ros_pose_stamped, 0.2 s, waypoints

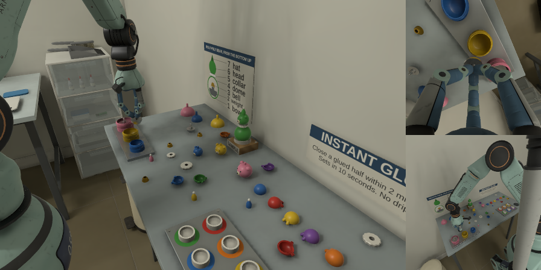R 304 337 889, 1 0 -100, -42 91 -1, 1, tips 0 -9 146, 7 4 146, -7 5 146. Base. Camera 145 -501 1239, 38 79 -47, 89 -45 -4
pose: {position: {x: 0.3037, y: 0.3370, z: 0.8886}, orientation: {x: -0.216, y: 0.976, z: -0.003, w: 0.002}}
gripper: {position: 0.0009}
thumb: {thumb_x: 0.0000, thumb_y: -0.0089, thumb_z: 0.1464}
index: {index_x: 0.0067, index_y: 0.0041, index_z: 0.1465}
middle: {middle_x: -0.0072, middle_y: 0.0047, middle_z: 0.1461}
base: {forward: 0.0000, left: 0.0000, turn_left: 0.000}

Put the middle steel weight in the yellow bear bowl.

pose: {position: {x: 0.2793, y: 0.3226, z: 0.8876}, orientation: {x: -0.216, y: 0.976, z: -0.004, w: -0.002}}
gripper: {position: 0.0000}
thumb: {thumb_x: 0.0000, thumb_y: 0.0001, thumb_z: 0.1417}
index: {index_x: -0.0048, index_y: -0.0028, index_z: 0.1391}
middle: {middle_x: 0.0028, middle_y: -0.0033, middle_z: 0.1391}
